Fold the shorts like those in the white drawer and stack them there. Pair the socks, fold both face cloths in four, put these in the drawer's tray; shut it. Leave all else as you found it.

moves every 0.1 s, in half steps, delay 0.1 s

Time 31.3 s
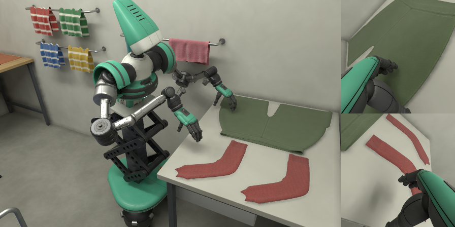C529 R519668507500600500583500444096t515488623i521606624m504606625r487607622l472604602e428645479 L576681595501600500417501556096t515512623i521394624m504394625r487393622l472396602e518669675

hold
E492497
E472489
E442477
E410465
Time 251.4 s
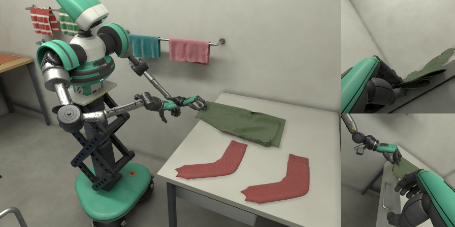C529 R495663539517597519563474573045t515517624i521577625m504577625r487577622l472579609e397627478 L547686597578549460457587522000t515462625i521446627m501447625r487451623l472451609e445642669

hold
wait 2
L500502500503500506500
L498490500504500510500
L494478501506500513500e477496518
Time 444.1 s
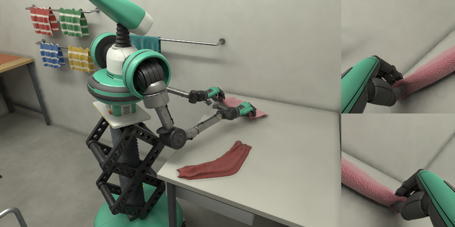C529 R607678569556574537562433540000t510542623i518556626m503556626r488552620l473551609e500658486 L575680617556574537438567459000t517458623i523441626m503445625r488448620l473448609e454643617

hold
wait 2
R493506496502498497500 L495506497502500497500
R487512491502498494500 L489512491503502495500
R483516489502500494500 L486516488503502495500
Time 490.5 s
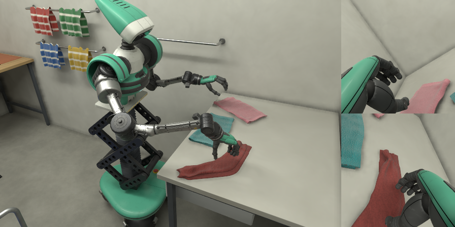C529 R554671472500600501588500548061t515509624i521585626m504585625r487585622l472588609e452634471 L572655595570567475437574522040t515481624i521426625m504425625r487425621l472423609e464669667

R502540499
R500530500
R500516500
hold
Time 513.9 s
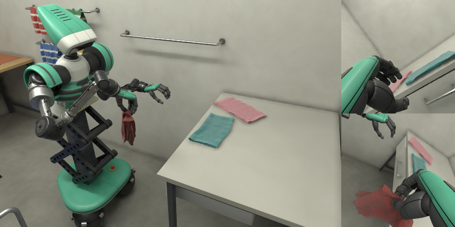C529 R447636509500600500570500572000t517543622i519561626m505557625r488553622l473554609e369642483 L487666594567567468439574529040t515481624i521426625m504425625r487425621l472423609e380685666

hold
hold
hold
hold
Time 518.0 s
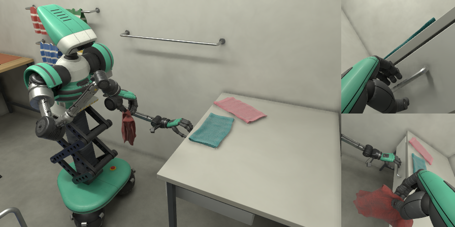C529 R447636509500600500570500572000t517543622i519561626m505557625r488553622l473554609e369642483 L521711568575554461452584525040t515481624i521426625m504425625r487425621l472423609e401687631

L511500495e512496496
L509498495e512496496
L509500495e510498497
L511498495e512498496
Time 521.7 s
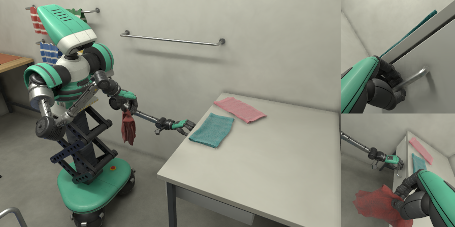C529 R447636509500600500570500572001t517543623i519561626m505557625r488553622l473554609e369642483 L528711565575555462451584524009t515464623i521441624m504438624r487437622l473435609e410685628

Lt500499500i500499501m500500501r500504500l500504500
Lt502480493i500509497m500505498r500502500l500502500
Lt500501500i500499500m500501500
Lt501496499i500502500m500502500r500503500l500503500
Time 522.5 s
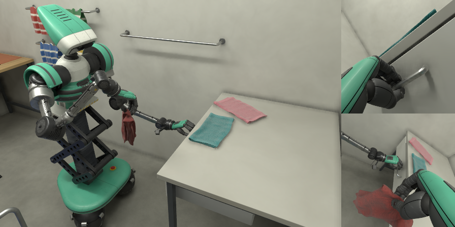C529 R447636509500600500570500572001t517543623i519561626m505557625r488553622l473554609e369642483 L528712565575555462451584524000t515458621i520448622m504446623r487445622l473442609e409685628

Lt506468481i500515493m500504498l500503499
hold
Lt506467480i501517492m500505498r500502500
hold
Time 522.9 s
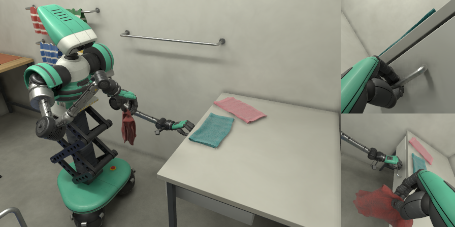C529 R447636509500600500570500572001t517543623i519561626m505557625r488553622l473554609e369642483 L528712565575555462451584525000t514457621i518448623m505450621r487446622l472443609e409685628

Lt506466479m500505498r500502500
Lt506465479i499517491
Li499517492r500501500
Lm500505498r500501500
Lr500501500
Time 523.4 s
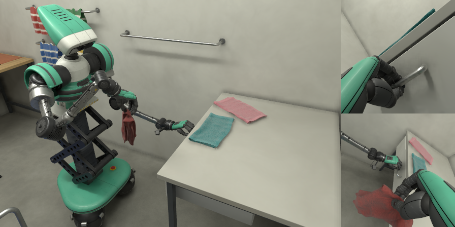C529 R447636509500600500570500572001t517543623i519561626m505557625r488553622l473554609e369642483 L528712565575555462451584525000t514457621i521450623m504451621r487449622l472443609e410685629

Lt507465479i498518491r500501500
L495488503m501505498r500501500
L486488507r500501500
L473488514t507464478r500501500
L457488522t506464478i497519490m500506497r501506497l501504499
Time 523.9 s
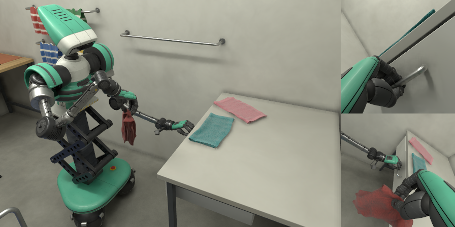C529 R448636509499600500570500572001t517543623i519561626m505557625r488553622l473554609e369642483 L527712565575555462451584525000t515457622i522449624m504452622r487449622l472441610e408685630

L444488527t506464478
L439486529i497521489
L440486528t506463477
L442488528m502506497
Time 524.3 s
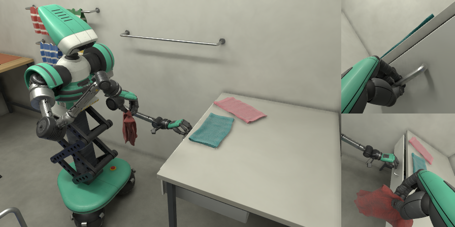C529 R448636509499600500570500572001t517543623i519561626m505557625r488553622l473554609e369642483 L521712569574555462451583525000t515456622i522449624m503452622r487450622l472441610e401687633

L445488528
L443486529
L442486528m500507496
L442488528
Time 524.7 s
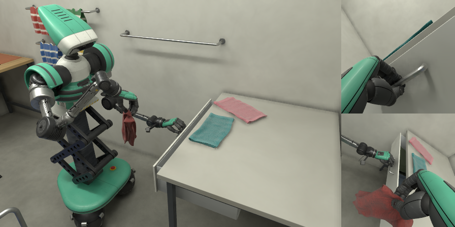C529 R448636509499600500570500572001t517543623i519561626m505557625r488553622l473554609e369642483 L512712573574555462451583525000t515456622i521449624m505452623r487450622l472441610e392689638

L442488528
L440486528i498522489
L441486530
L443486529
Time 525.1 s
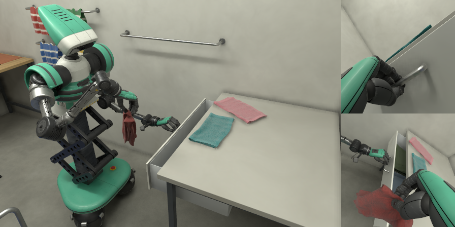C529 R448636509499600500570500572001t517543623i519561626m505557625r488553622l473554609e369642483 L502712578574555462451583526000t515456622i521449625m503453622r487450622l472441610e382689644

L443488529t507462476
L443488529
L443488529
L443488529
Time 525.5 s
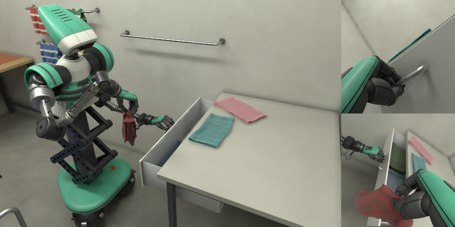C529 R448636509499600500570500572001t517543623i519561626m505557625r488553622l473554609e369642483 L495712582574555462451584526000t515456622i520448625m503453622r487450622l471441610e375688647

L441488530
L441488530496498497500
L443488529
L443488529
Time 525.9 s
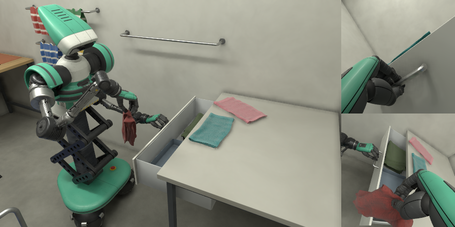C529 R448636509499600500570500572001t517543623i519561626m505557625r488553622l473554609e369642483 L486712587575554462452584525000t514456622i520448625m503453622r487450622l471441610e367686651

L443488529
L441488530
L441488530
L443488529
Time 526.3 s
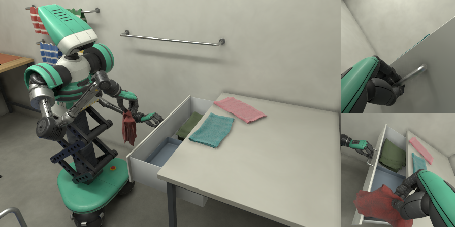C529 R448636509499600500570500572001t517543623i519561626m505557625r488553622l473554609e369642483 L477712591575554462452584525000t514456622i520448625m503453622r487450622l471441610e360682655

L448488527
L456490523
L466490517
hold
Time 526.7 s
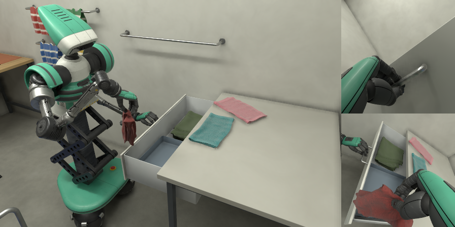C529 R448636509499600500570500572001t517543623i519561626m505557625r488553622l473554609e369642483 L469712595575554461452584525000t514456622i520448625m503453622r487450622l471441610e353678658

hold
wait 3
L482490509
L478490509
L474490511e483486511
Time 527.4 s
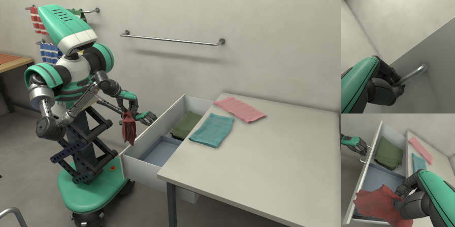C529 R448636509499600500570500572001t517543623i519561626m505557625r488553622l473554609e369642483 L469712595575554461452584525000t514456622i520448625m503453622r487450622l471441610e353678659

L473490514e482486514
L473490514e480486510
L472490512
L472490512
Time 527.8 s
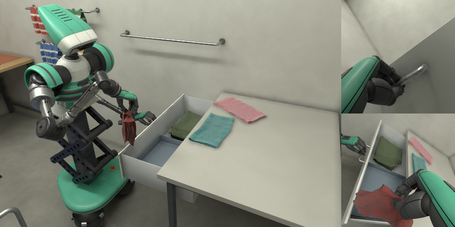C529 R448636509499600500570500572001t517543623i519561626m505557625r488553622l473554609e369642483 L467712596575554461452584525000t514456622i520448625m503453622r487450622l471441610e352677661

L473490514
L473490514
L472490512
L472490512
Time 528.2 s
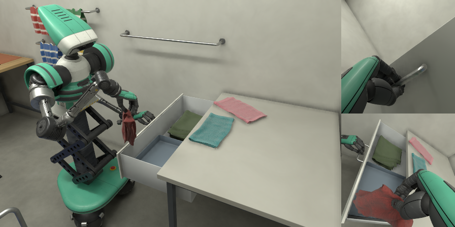C529 R448636509499600500570500572001t517543623i519561626m505557625r488553622l473554609e369642483 L465712597575554461452584525000t514456622i520448625m503453622r487450622l471441610e350676662

L473490514
L473490514
L472490512
L472490512
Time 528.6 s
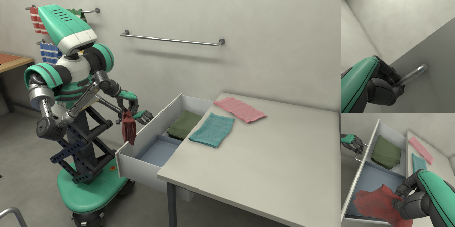C529 R448636509499600500570500572001t517543623i519561626m505557625r488553622l473554609e369642483 L463712599575554461452584525000t514456622i520448625m503453622r487450622l471441610e348674663

L472490512
L472490512
L473490514
L473490514
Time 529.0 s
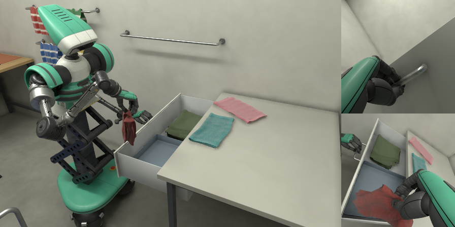C529 R448636509499600500570500572001t517543623i519561626m505557625r488553622l473554609e369642483 L461712599575554461453584525000t514456622i520448625m503453622r487450622l471441610e347673663

L472490512
L472490512
L471490513
L471490513
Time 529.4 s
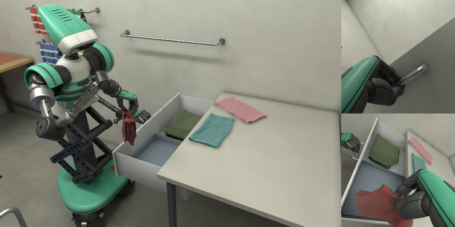C529 R448636509499600500570500572001t517543623i519561626m505557625r488553622l473554609e369642483 L458712601575554461452584525000t514456622i520448625m503453622r487450622l471441610e345671664

L472490512
L472490512
L472490512
L472490512
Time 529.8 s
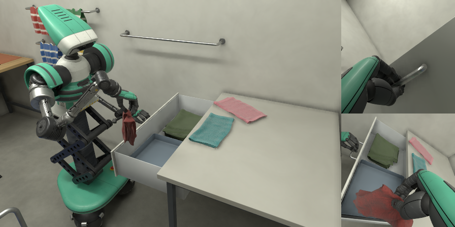C529 R448636509499600500570500572001t517543623i519561626m505557625r488553622l473554609e369642483 L456712602575554461453584525000t514456622i520448625m503453622r487450622l471441610e344670665

L472490512
L474490511
L476490510
hold
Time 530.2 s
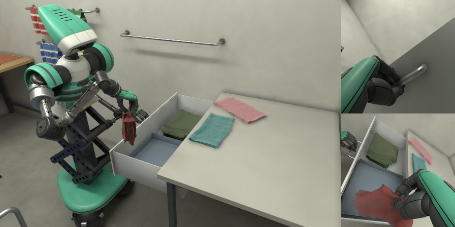C529 R448636509499600500570500572001t517543623i519561626m505557625r488553622l473554609e369642483 L454712603575554461453584525000t514456622i520448625m503453622r487450622l471441610e343669666

hold
hold
L496496502500500500500
hold
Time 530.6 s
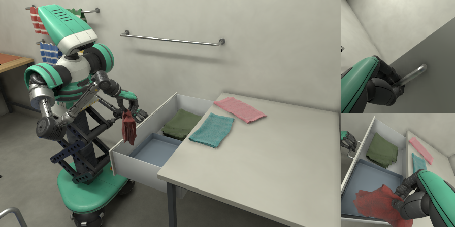C529 R448636509500600500570500572001t517543623i519561626m505557625r488553622l473554609e369642483 L454712603575554461453584525000t514456622i520448625m503453622r487450621l471441610e343669666

hold
Li499523488
hold
L498498501500500500500
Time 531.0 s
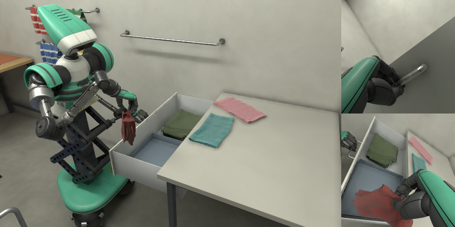C529 R447636509500600500570500572001t517543623i519561626m505557625r488553622l473554609e369642483 L454712603575554461453584526000t514456622i520449625m503454622r487451621l472442610e343669666

hold
Lt507463476i499522488r501503499
Lm501505497
Lt506466477i499520489
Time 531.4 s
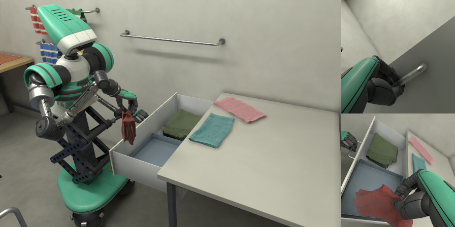C529 R447636509500600500570500572001t517543623i519561626m505557625r488553622l473554609e369642483 L455712603575554461453584526000t514455622i520449625m503454622r488452621l472442610e344670666

L493494504498498501500t502484491i500509496m501502499r500501499l500502500
L486488507497496499500t499503499i501497501m500499500r500500499l500499500
L484488508497496499500t499504499i501496501m499498500r500499500
Lt499503499i501495501m499498500r500499499l500498500
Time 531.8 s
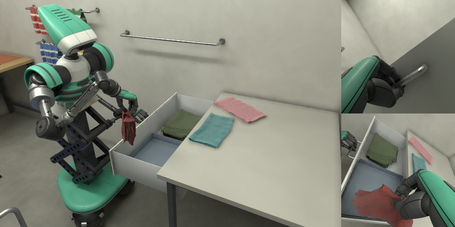C529 R448636509500600500570500572001t517543623i519561626m505557625r488553622l473554609e369642483 L454711603575553461453585525000t514461622i522446625m502451623r487449622l472441610e342669666

Li500497500m500499499r500500499l500498500
L491496505t500499500i499498500m500500498r501500499l500497500
Lt501505501i499494500m499491500r500494500l500495499
Lt502507502m501490500r500493499
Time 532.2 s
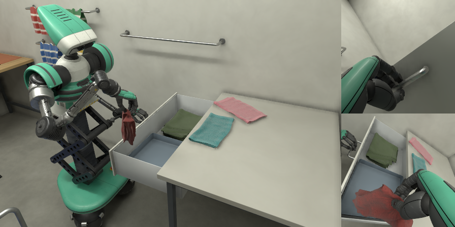C529 R447636509500600500570500572001t517543623i519561626m505557625r488553622l473554609e369642483 L453711603575553461453585524004t513463622i521443625m501446624r487445623l472438610e342668666

L494500501t502507502m503490500r501492499l500498500
Lt501504501i500498500m502495501r501495499
Lt500505500i500495500m501495501r501494500l501496500
L502500499t500503500i500495500r500496500
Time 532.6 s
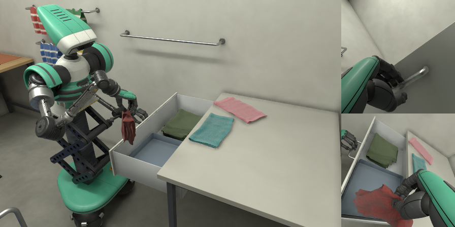C529 R447636509500600500570500572001t517543623i519561626m505557625r488553622l473554609e369642483 L452711604576553462453585524019t515471624i521437626m503436625r488436621l472435609e341668666

Li500497500m501498500
L500498500m501500500
Lt500505500i500495500m501495500r500495500l500494500
L500498500
